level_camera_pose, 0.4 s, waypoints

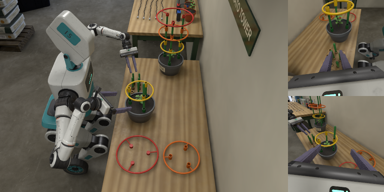R -129 989 885, 65 52 55, 62 5 -78, 128. L -85 1158 1337, 24 68 -69, -94 0 -34, 30. Base. Camera 1333, 0 73 68, 100 1 0
R468747471565552555562505422128 L479789584524568431406500466030 B500500500

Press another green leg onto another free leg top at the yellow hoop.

L478793589523569431405500469030
